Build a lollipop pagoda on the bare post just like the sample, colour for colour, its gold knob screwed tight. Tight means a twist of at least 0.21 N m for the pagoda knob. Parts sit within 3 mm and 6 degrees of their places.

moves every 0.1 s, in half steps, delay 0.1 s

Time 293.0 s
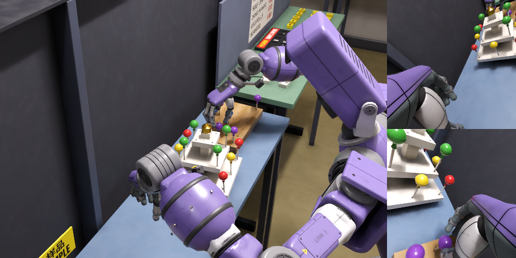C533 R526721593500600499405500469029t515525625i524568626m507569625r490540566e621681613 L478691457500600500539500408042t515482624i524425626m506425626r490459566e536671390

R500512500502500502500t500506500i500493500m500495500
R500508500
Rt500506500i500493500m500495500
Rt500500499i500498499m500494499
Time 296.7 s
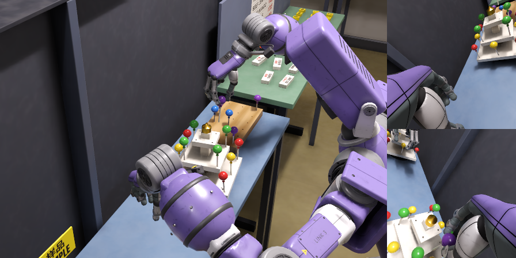C533 R523676553500600500405500469018t514530625i524562626m506563625r490543555e599658604 L478690457500600500539500408042t515482624i524425626m506425626r490459566e536672390

R490508463
R494514477
R498514486
R498510490
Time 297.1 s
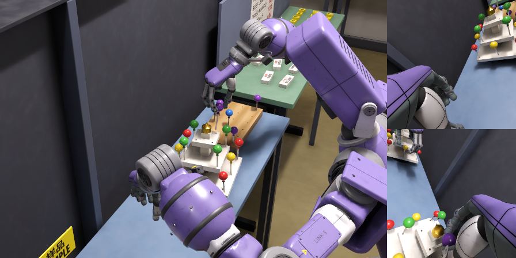C533 R521678548500600500405500469018t514530625i524562625m506563625r490543555e595658603 L478691457500600500539500408042t515482624i524425626m506425626r490459566e536672390

R497508496
R500508498
R500508500
R500508500
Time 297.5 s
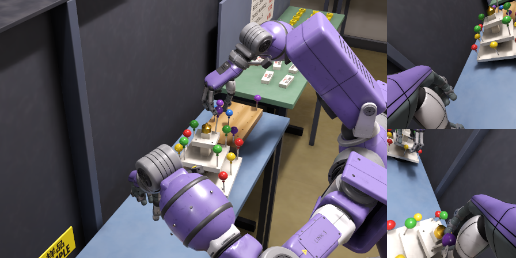C533 R521679547500600500405500469018t514530625i524562625m506563625r490543555e595659603 L478691457500600500539500408042t515482624i524425626m506425626r490459566e536672390

R500506500
hold
hold
R501486508
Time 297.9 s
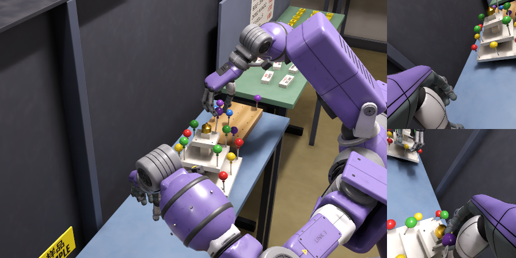C533 R521680547500600500405500469018t514530625i524562625m506563625r490543555e595659603 L478691457500600500539500408042t515482624i524425626m506425626r490459566e536672390

R505472517
R513472540
R519486564e542500519
R523494575e551506524
